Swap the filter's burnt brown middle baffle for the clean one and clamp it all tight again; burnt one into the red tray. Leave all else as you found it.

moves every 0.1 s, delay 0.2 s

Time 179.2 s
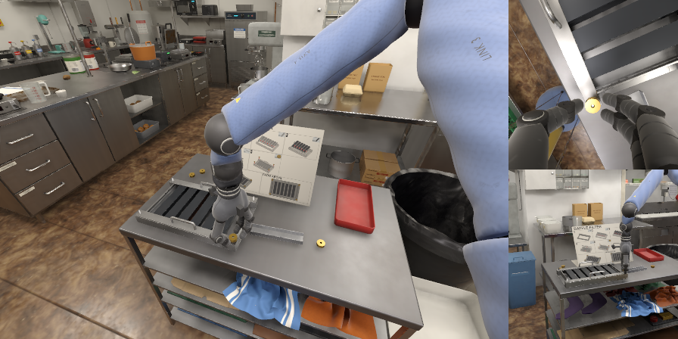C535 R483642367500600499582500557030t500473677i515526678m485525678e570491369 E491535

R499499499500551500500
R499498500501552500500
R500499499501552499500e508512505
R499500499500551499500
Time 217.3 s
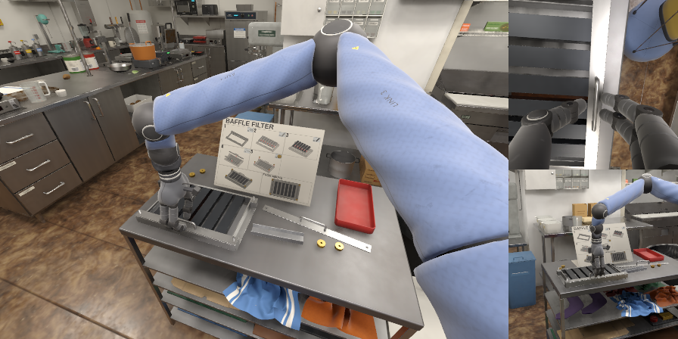C535 R440641382500600500468500405022t500477677i515522678m485522678e542518380 E491535

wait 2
Rt500504500i500496500m500497500
Rt500505500m500496500
Rt500505500i500495500m500496500
Rt500505500i500495500m500496500
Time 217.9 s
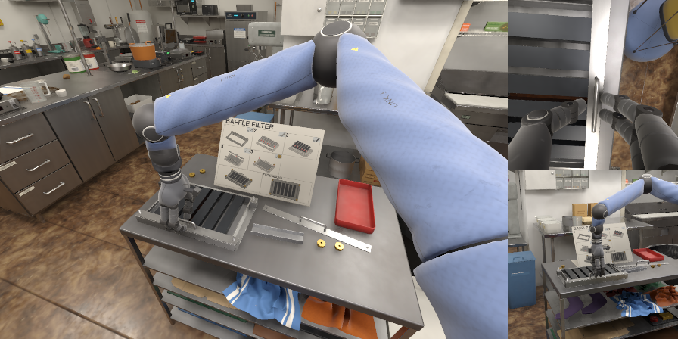C535 R440641382500600500468500405019t500479677i515520678m485521678e542518380 E491535

Rt500505500i500495500m500496500
Rt500505500i500495500m500496500
Rt500505500i500495500m500496500
Rt500505500i500495500m500496500
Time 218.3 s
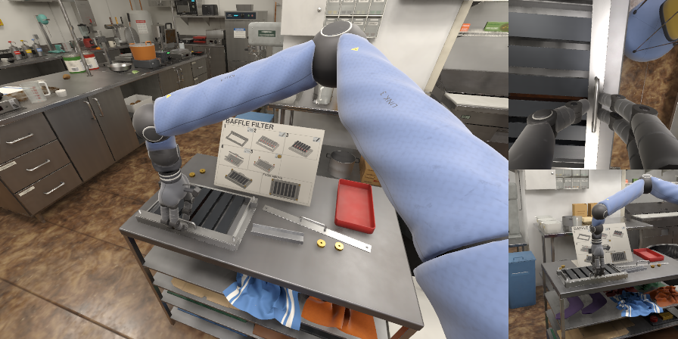C535 R440641382500600500468500405009t500484677i515515678m485516678e542518380 E491535

Rt500505500i500495500m500496500
Ri500495500m500495500
Ri500500499m500495500
Rt500504498i500496498m500498499
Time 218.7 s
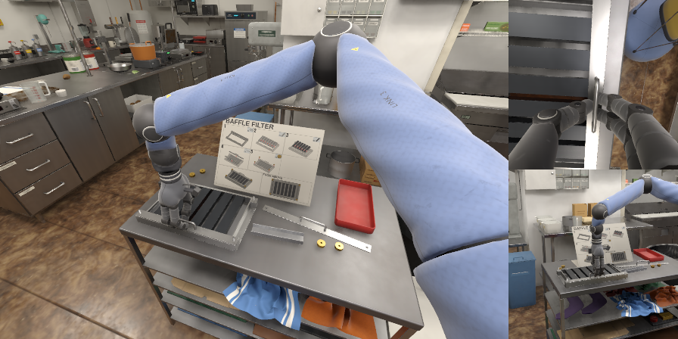C535 R440641382500600500468500405000t500490677i515510678m485512678e542518380 E491535

Rt500512494i500490495m500493496
Rt500520489i500483492m500487493
Rt500521488i500481491m500484492
hold
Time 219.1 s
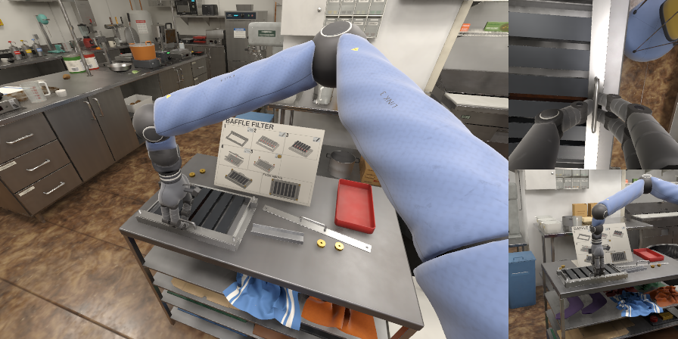C535 R440642382500600500468500405000t500494675i515508678m485508677e542518380 E491535

hold
R499497499
hold
hold
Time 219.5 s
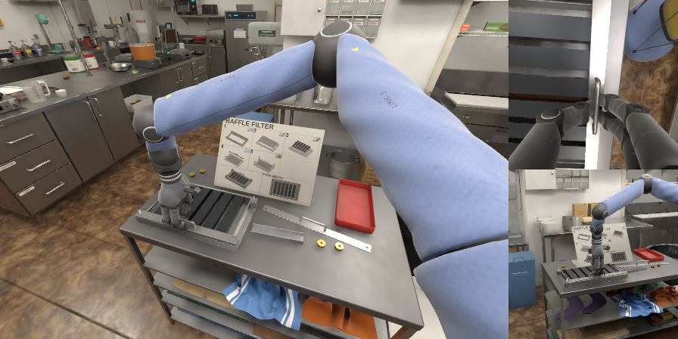C535 R440641382500600500468500405000t500497674i515506677m485506676e542518380 E491535

hold
hold
hold
R499497499
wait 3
R500491498
R500484498
R500478498e503486496
R503475498500499500500
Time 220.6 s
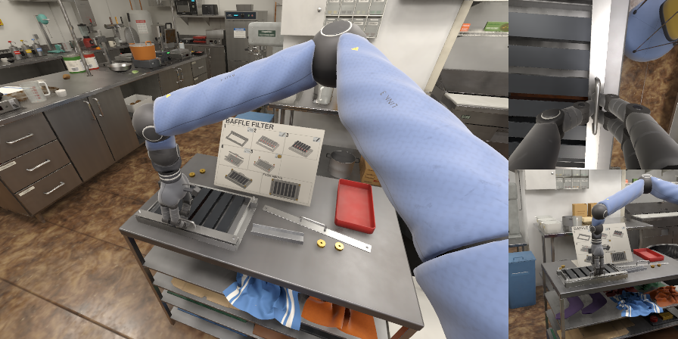C535 R440640382500600500468500405000t500497674i515506677m485506676e542518380 E491535

R512478495
R524483493500498500500
R536491489500497500500
R545495488499496500500e542496499
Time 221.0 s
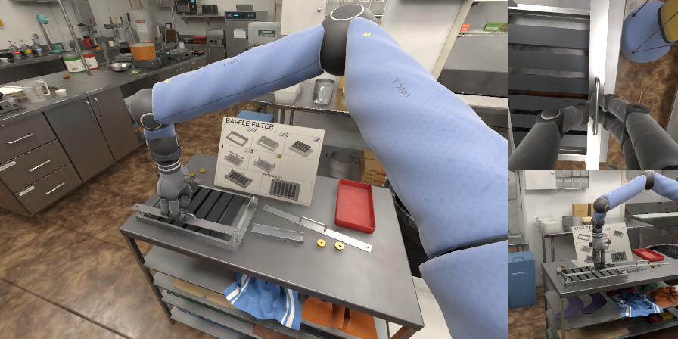C535 R444631381500600500469500405000t500497674i515506677m485506676e549510378 E491535

R548498486499496500500e545497498
R548498486500496499500e545497497
R548498486500495499500e546500496
R547498486499495499500e546499494
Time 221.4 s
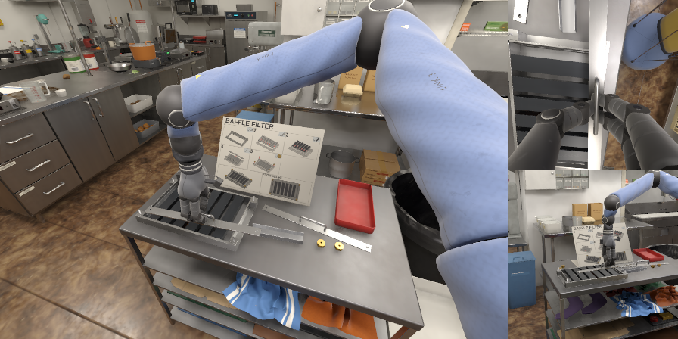C535 R462630377499600500474500403000t500497674i515506677m485506676e567508377 E491535

R548498486499496500500e548499491
R548497486499496500500e548499489
R549497486499496499500e548501488
R548498486499496499500e547502487
